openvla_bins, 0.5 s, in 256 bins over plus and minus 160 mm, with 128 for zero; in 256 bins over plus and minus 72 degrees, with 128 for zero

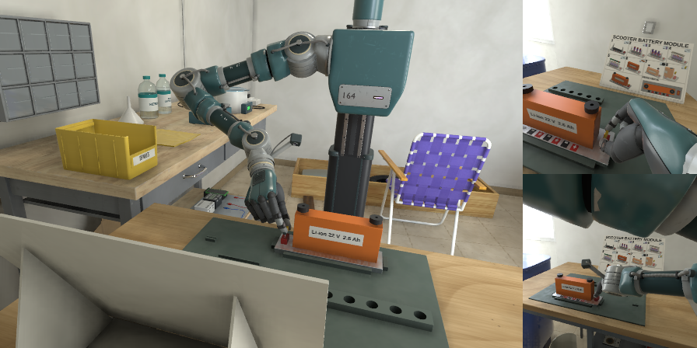R 51 116 772, 41 91 -2, -31 11 -94, 6, tips 17 31 124, 16 60 125, 7 45 63, -10 43 56, -22 41 51. Base. Camera 1250, 4 -94 -35

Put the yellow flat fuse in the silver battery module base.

128 128 128 127 129 123 0 128 128 128 128 128 128 128 128 128 128 128 128 128 128 128 128 128 128
